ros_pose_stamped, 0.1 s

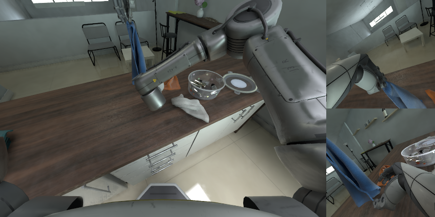R 657 87 1002, 65 61 -45, 68 -73 0, 54, tips 13 16 134, 25 86 135, 7 86 135, -11 87 132. L 757 158 1274, 7 7 -100, -69 -71 -10, 0, tips 17 -40 134, 25 -51 135, 6 -52 136, -11 -51 132. Base. Head 0 49. Camera 135 1 1378, 66 0 -75, 0 -100 0
right_pose: {position: {x: 0.6566, y: 0.0873, z: 1.0023}, orientation: {x: -0.792, y: -0.315, z: -0.488, w: 0.191}}
right_gripper: {position: 0.0542}
right_thumb: {thumb_x: 0.0129, thumb_y: 0.0156, thumb_z: 0.1338}
right_index: {index_x: 0.0250, index_y: 0.0861, index_z: 0.1355}
right_middle: {middle_x: 0.0066, middle_y: 0.0860, middle_z: 0.1354}
right_ring: {ring_x: -0.0113, ring_y: 0.0866, ring_z: 0.1318}
left_pose: {position: {x: 0.7572, y: 0.1581, z: 1.2742}, orientation: {x: -0.926, y: 0.375, z: -0.019, w: 0.046}}
left_gripper: {position: 0.0000}
left_thumb: {thumb_x: 0.0169, thumb_y: -0.0402, thumb_z: 0.1339}
left_index: {index_x: 0.0250, index_y: -0.0512, index_z: 0.1348}
left_middle: {middle_x: 0.0064, middle_y: -0.0521, middle_z: 0.1359}
left_ring: {ring_x: -0.0113, ring_y: -0.0510, ring_z: 0.1316}
base: {forward: 0.0000, left: 0.0000, turn_left: 0.000}
head: {pan: 0.001, tilt: 0.849}

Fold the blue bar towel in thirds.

right_pose: {position: {x: 0.6573, y: 0.0866, z: 1.0017}, orientation: {x: -0.792, y: -0.315, z: -0.487, w: 0.191}}
right_gripper: {position: 0.0538}
right_thumb: {thumb_x: 0.0132, thumb_y: 0.0156, thumb_z: 0.1338}
right_index: {index_x: 0.0248, index_y: 0.0867, index_z: 0.1352}
right_middle: {middle_x: 0.0066, middle_y: 0.0861, middle_z: 0.1355}
left_pose: {position: {x: 0.7576, y: 0.1576, z: 1.2742}, orientation: {x: -0.925, y: 0.376, z: -0.020, w: 0.046}}
left_thumb: {thumb_x: 0.0216, thumb_y: -0.0795, thumb_z: 0.1127}
left_index: {index_x: 0.0179, index_y: -0.0293, index_z: 0.1229}
left_middle: {middle_x: 0.0051, middle_y: -0.0384, middle_z: 0.1280}
left_ring: {ring_x: -0.0113, ring_y: -0.0517, ring_z: 0.1315}
base: {forward: -0.0001, left: 0.0001, turn_left: 0.000}
head: {pan: 0.002, tilt: 0.849}
